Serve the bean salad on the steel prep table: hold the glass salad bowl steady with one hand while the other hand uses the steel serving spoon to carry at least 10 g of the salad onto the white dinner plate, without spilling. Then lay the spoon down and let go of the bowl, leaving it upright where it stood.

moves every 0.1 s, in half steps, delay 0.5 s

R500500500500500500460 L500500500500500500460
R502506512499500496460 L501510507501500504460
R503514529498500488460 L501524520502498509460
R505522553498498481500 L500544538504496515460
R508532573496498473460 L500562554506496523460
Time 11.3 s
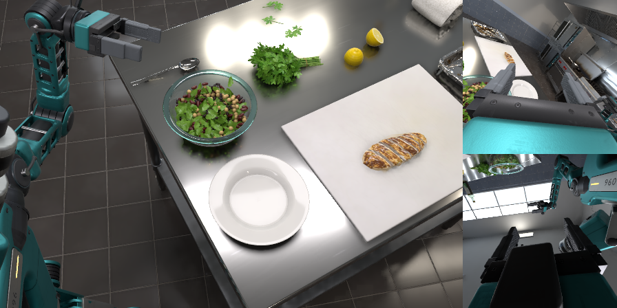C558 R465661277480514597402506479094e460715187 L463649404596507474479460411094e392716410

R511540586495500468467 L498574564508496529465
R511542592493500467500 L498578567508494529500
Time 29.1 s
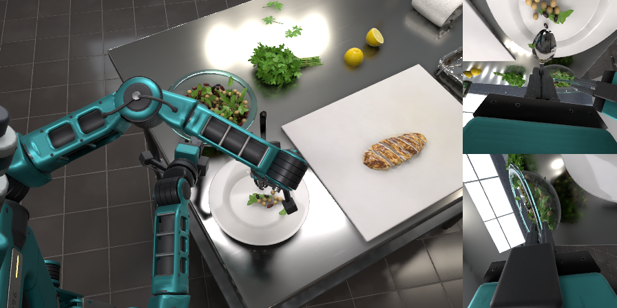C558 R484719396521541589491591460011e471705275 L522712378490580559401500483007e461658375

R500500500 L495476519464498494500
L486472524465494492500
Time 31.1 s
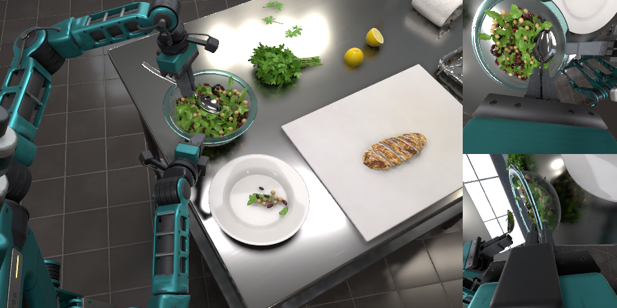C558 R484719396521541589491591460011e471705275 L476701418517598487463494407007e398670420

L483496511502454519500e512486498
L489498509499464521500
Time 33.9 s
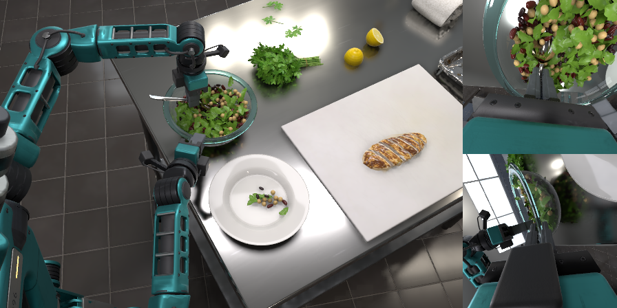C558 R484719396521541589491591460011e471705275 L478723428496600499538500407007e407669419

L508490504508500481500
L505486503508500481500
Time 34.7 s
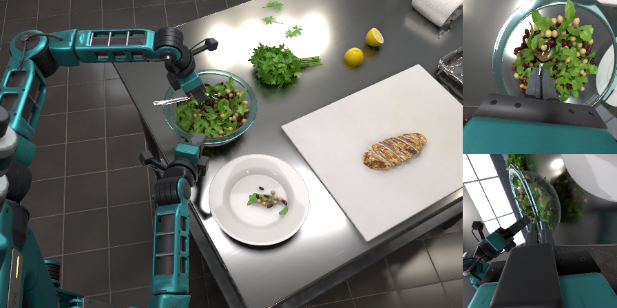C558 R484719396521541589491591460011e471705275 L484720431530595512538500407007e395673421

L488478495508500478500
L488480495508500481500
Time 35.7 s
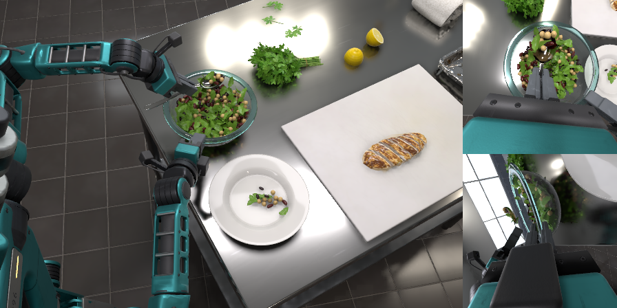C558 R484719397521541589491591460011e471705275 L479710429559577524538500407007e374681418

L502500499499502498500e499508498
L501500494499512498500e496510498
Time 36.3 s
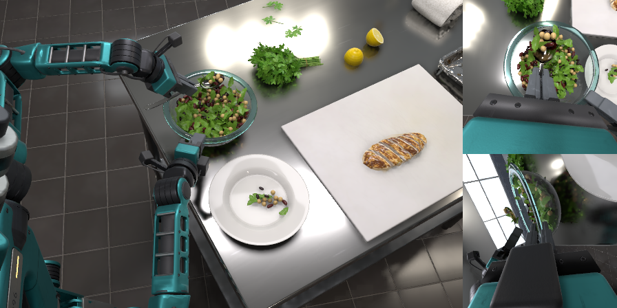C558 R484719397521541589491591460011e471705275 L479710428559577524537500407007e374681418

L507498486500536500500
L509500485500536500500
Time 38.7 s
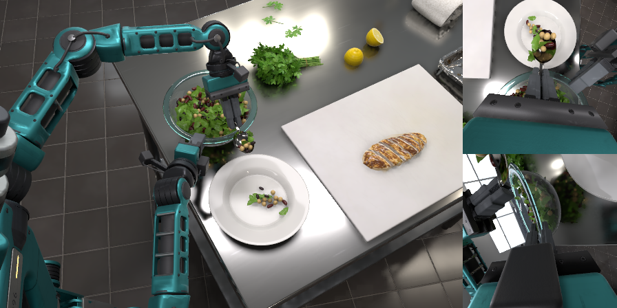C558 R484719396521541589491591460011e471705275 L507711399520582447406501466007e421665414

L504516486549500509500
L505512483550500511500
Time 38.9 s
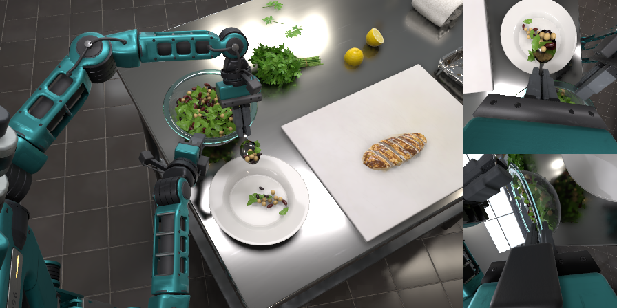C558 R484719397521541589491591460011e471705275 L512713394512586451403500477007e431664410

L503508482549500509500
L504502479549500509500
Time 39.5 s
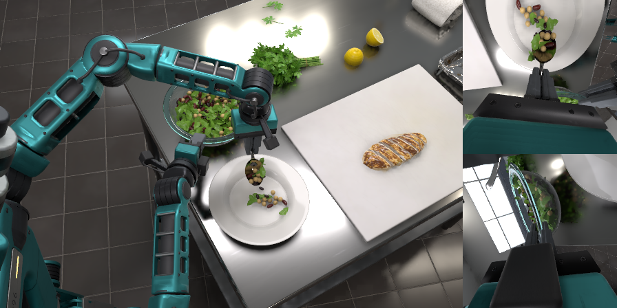C558 R484719397521541589491591460011e471705275 L515718388501600496402500482007e442656399

L505484465550500511500
L506488464549500509500
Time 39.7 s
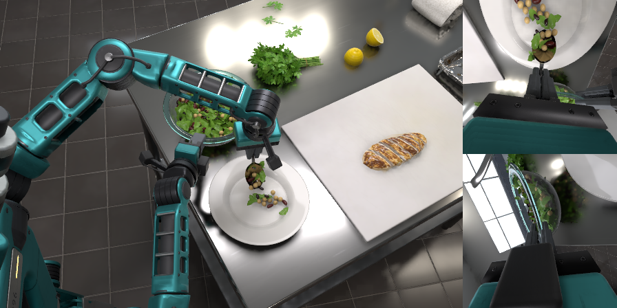C558 R484719397521541589491591460011e471705275 L516719385497598520402500482007e446652394

L506492464549500509500
L508496462552500509500
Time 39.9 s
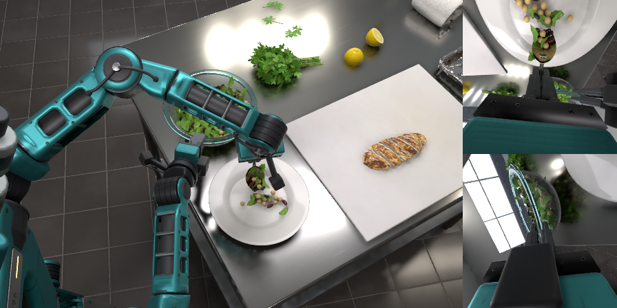C558 R484719397521541589491591460011e471705275 L516718382494592539402501482007e451652388

L508500462552500509500
L506502467545500507500
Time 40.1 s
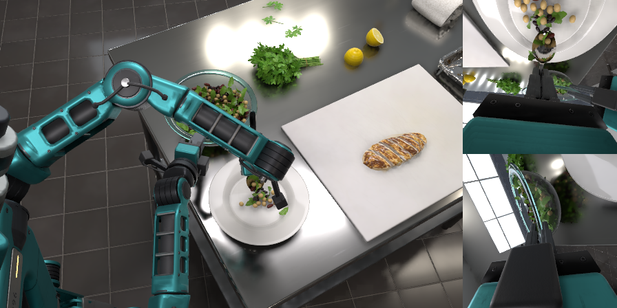C558 R484719397521541589491591460011e471705275 L517716378490583556402500483007e456652380

L504502473533500506500
L501500486518500503500
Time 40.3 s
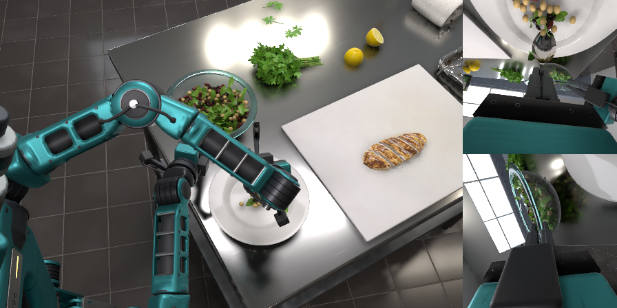C558 R484719397521541589491591460011e470705275 L518715374488570570402500482007e461652370

hold
hold
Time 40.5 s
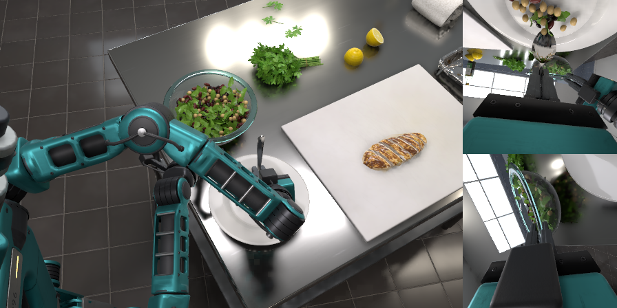C558 R484719397521541589491591460011e470705275 L519714370485554583402500482007e466656360

hold
hold
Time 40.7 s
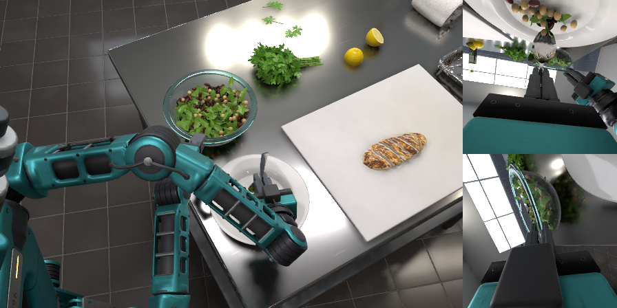C558 R484719397521541589491591460011e470705275 L519715366484540590402500482007e468662350

L500500500
hold
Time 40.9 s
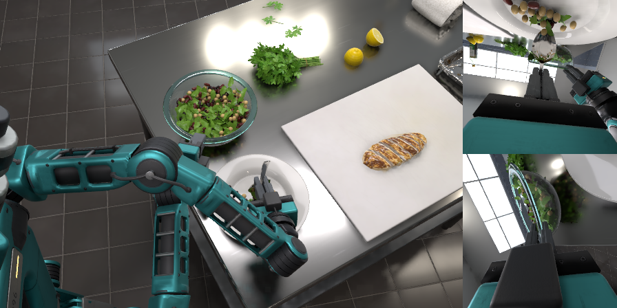C558 R484719397521541589491591460011e471705275 L519715365484535592402501482007e469665346

hold
hold
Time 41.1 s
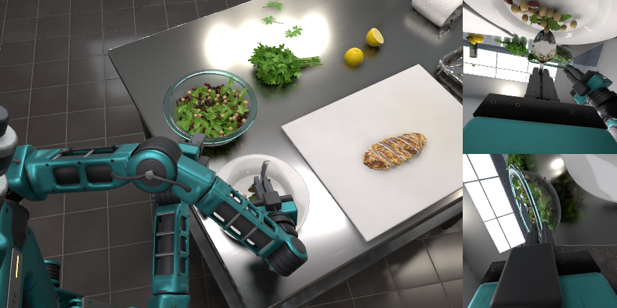C558 R484719397521541589491591460011e471705275 L519715365484535592402501482007e469665346

L499496508489500499500
L497492518476500496500
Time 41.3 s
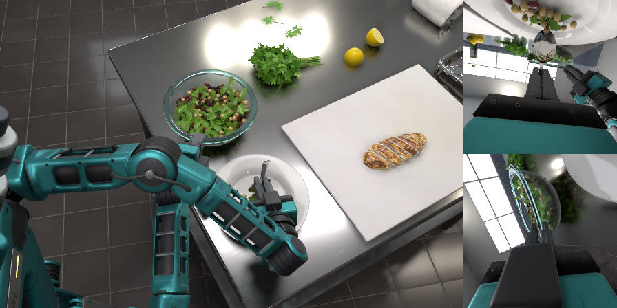C558 R484719397521541589491591460011e471705275 L519715365484536592402500482007e469665346

L494488528464500494500
L492488535455500493500
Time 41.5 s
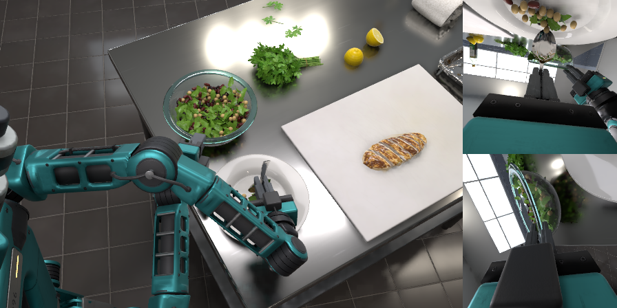C558 R484719397521541589491591460011e471705275 L519715365484536592402500482007e469665346

L492490538451500491500
L492494538448500491500
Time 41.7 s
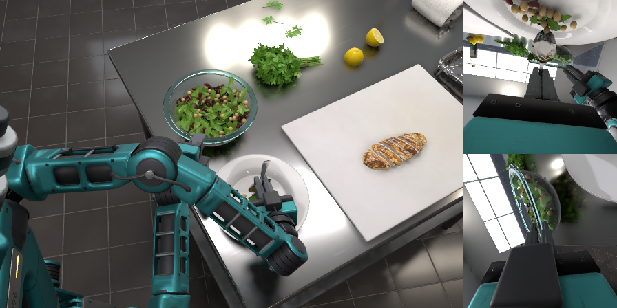C558 R484719397521541589491591460011e471705275 L519715365484537592402500482007e469665346

L492498538446500490500
L494498536446500490500
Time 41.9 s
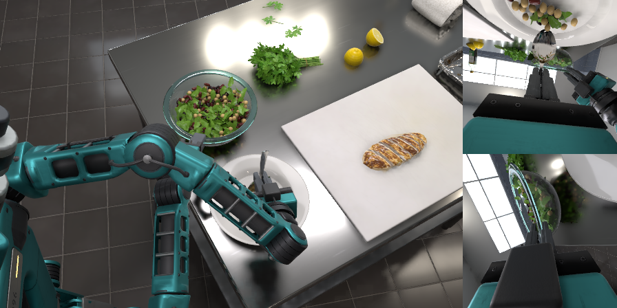C558 R484719397521541589491591460011e471705275 L519714368485547587402500482007e468661351

L495498535448500491500
L494496533448500491500
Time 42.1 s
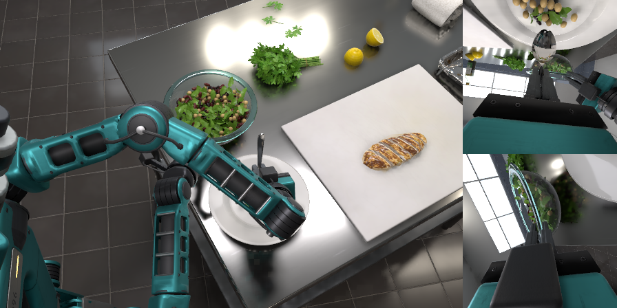C558 R484719397521541589491591460011e471705275 L518713371486559580402500483007e465655360

L494490531448500491500
L496482527451500491500e456510551
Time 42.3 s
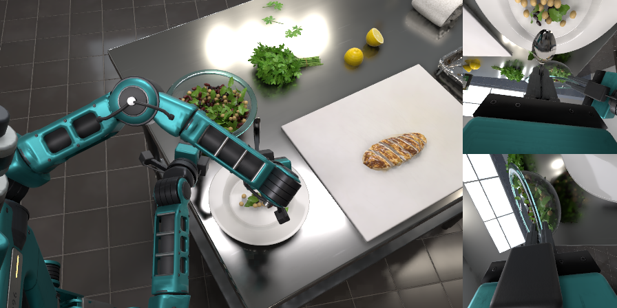C558 R484719397521541589491591460011e471705275 L517712376489577563402500483007e461651370

L496478521458500493500
L494474518467498494500
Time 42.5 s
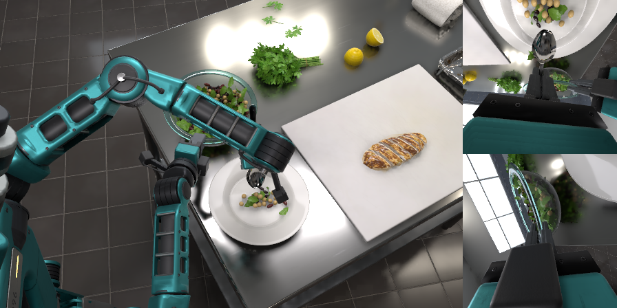C558 R484719397521541589491591460011e471705275 L517712380492589545401500483007e455650381

L482474528465490492500
L467474542464482491500
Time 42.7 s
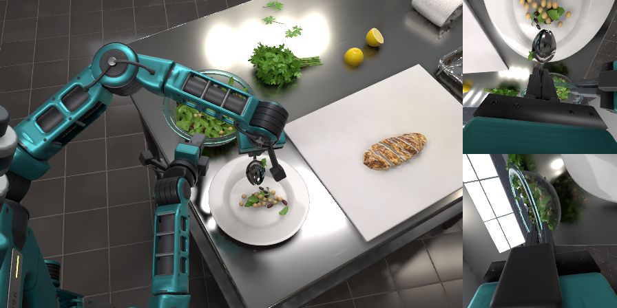C558 R484719396521541589491591460011e471705275 L516711384496596526401500483007e450651389

L448484560467470491500
L436494570474460490500
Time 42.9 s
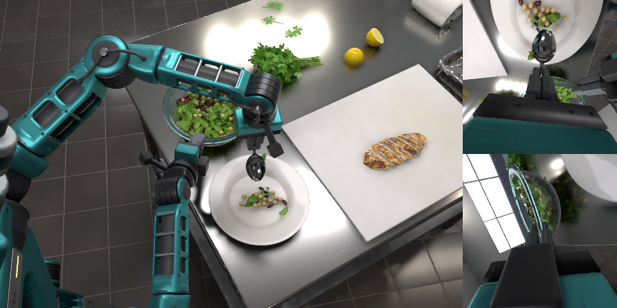C558 R484719396521541589491591460011e471705275 L516709387499600508401500483007e445653395

L430500573480454491500
L430502570485454494500
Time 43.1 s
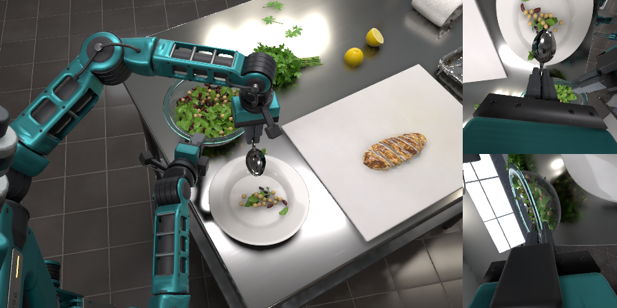C558 R484719396521541589491591460011e471705275 L515706389501600496402501481007e442654399

L434500567491454495500
L435498563493452495500
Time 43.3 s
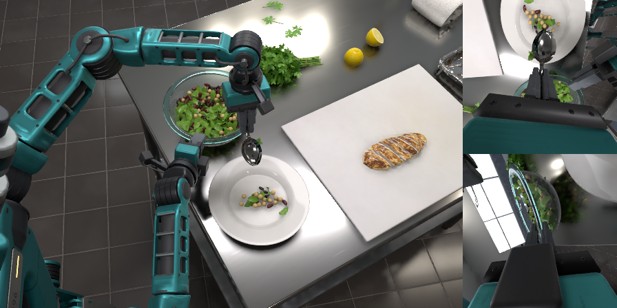C558 R484719397521541589491591460011e471705275 L510703394506598482404501473007e436655404

L438494561495452497500
L442494558496454498500
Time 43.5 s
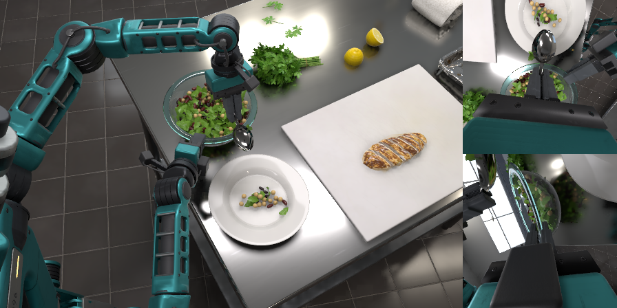C558 R484719396521541589491591460011e471705275 L503703403514596475410502457007e425658411

L447500559499454498500
L453504559499454496500
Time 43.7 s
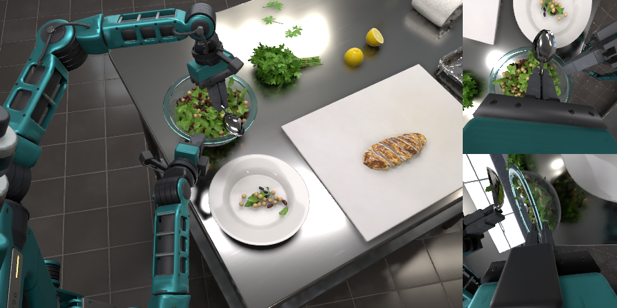C558 R484719396521541589491591460011e471705275 L497703409519594473417501445007e414662416

L458506560499458493500
L461510560499460493500
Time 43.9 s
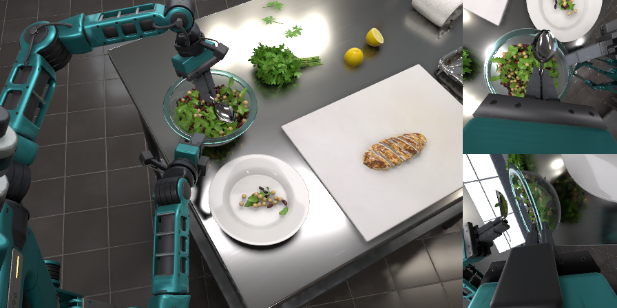C558 R484719396521541589491591460011e471705275 L488703418528593475432501427007e404666419

L467516561499462493500
L473520561501462492500
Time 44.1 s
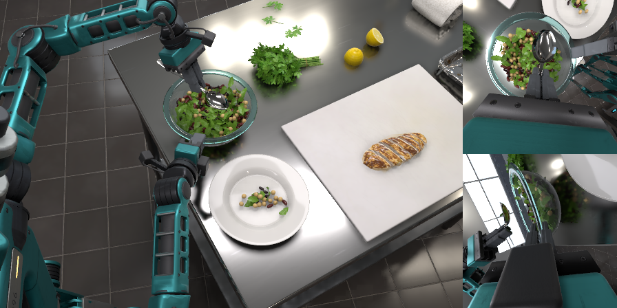C558 R484719397521541589491591460011e471705275 L482702424533592479446500416007e396669420

L475520561501462492500
L475520561500464490500e475526492
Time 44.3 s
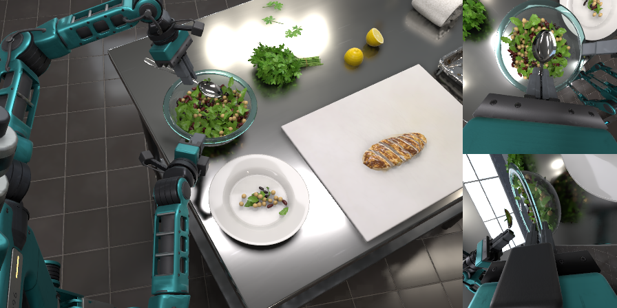C558 R484719396521541589491591460011e471705275 L477703431538591485461501408007e389673420

L478520562501464489500e477524493
L483520561501464489500e482520494
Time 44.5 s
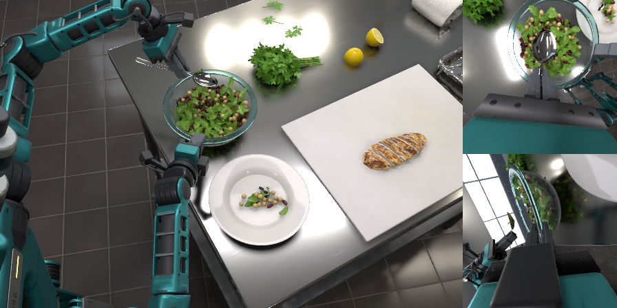C558 R484719396521541589491591460011e471705275 L474704436541590489472501404007e384676420

L483526561501464492500
L484530560501466492500
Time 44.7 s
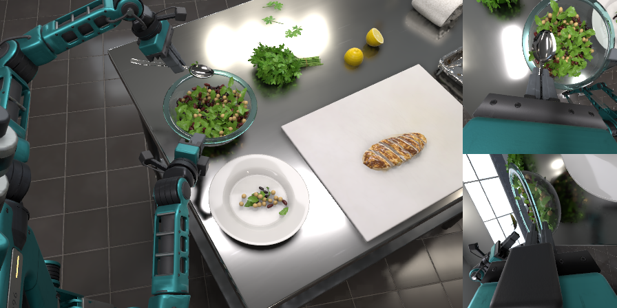C558 R484719396521541589491591460011e471705275 L470707444546589497490502400007e380679419

L486540553501472492500
L487548544501478494500
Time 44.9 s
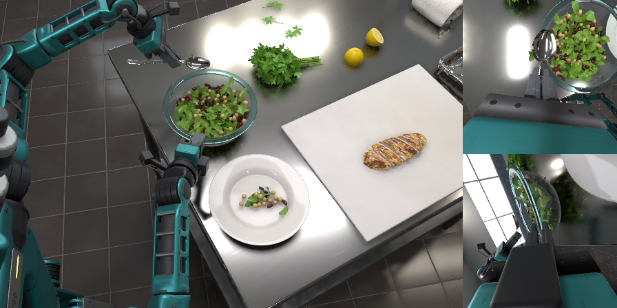C558 R484719396521541589491591460011e471705275 L468709450548587502501502400007e377682419

L487556531500488497500
L488560523500494497500
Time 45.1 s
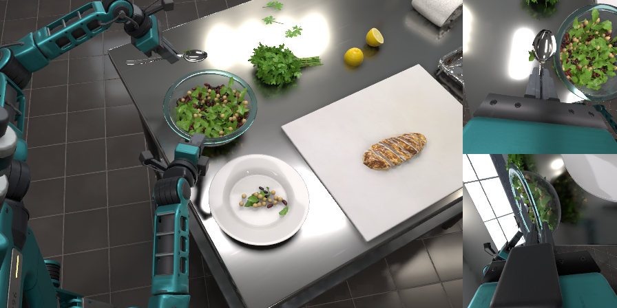C558 R484719396521541589491591460011e471705275 L465711458552585511519502402007e375684418

L488562517e495510497
L489558514e499508498
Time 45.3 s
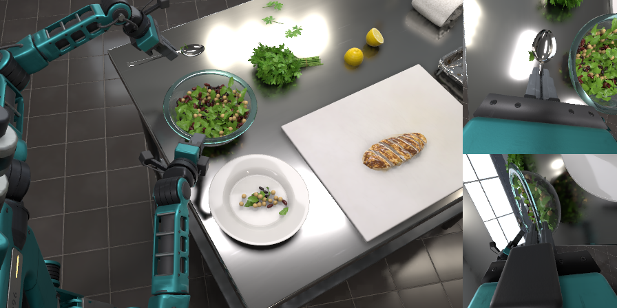C558 R484719396521541589491591460011e471705275 L464715465553583518531501405007e374685417

L494546508e499504498
L495532504
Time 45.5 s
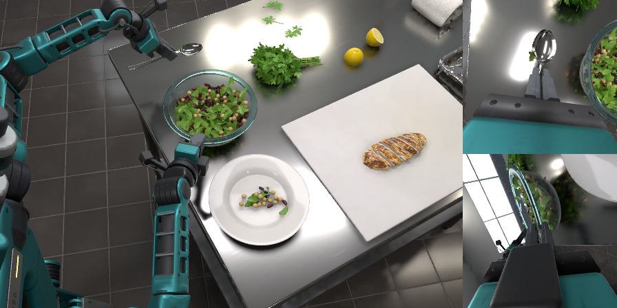C558 R484719396521541589491591460011e471705275 L462721469553582521537500407007e373685417

L498522501
L498518501
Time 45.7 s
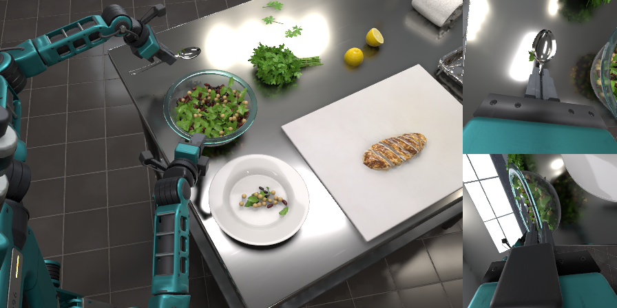C558 R484719396521541589491591460011e471705275 L461728472553582522539500408007e372686417

L500510500
hold
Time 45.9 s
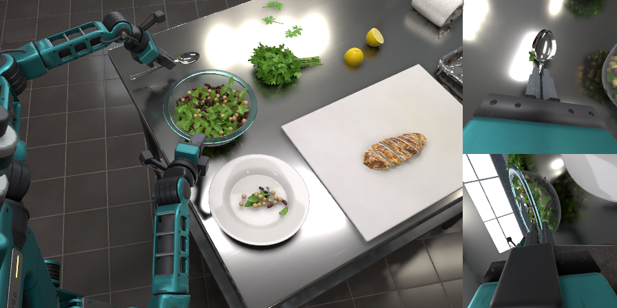C558 R484719396521541589491591460011e471705275 L460733473553582522539500408007e372687417

L500500500
hold
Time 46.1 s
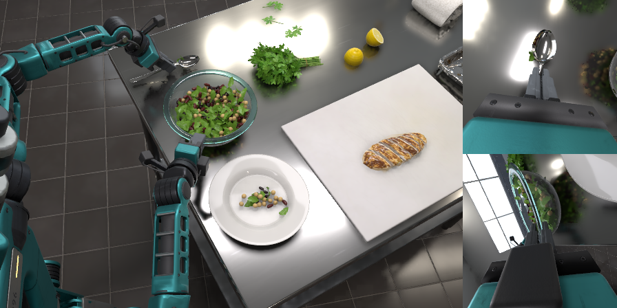C558 R484719396521541589491591460011e471705275 L460737473553582522539500408007e372687417

L500500500500500500525
hold
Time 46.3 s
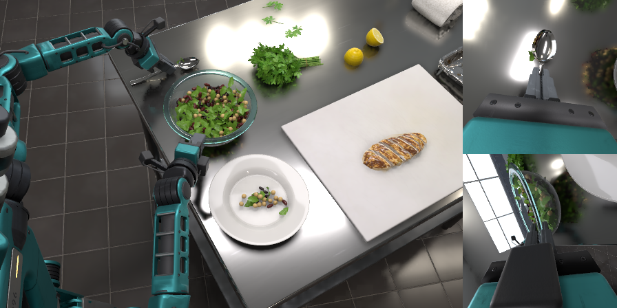C558 R484719396521541589491591460011e471705275 L460740474553582522539500408007e372687417

hold
hold
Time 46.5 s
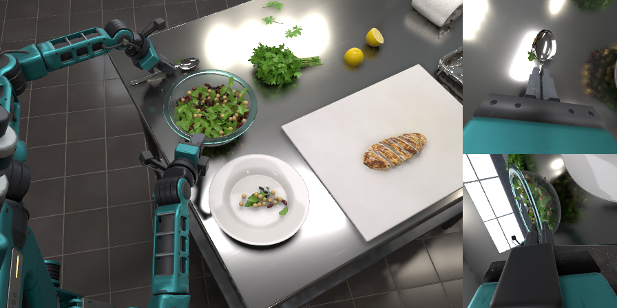C558 R484719396521541589491591460011e471705275 L460740473553582522539500408007e372686417

hold
hold
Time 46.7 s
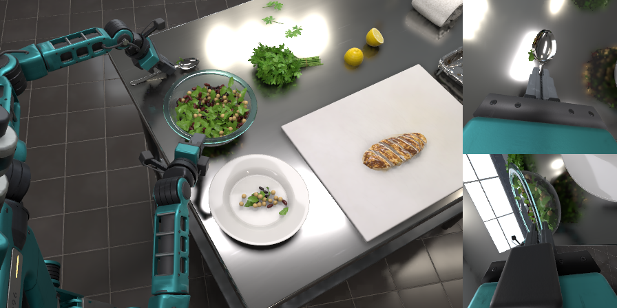C558 R484719396521541589491591460011e471705275 L460740474553582522539500408007e372686417

R500500500498500501531
L500488500
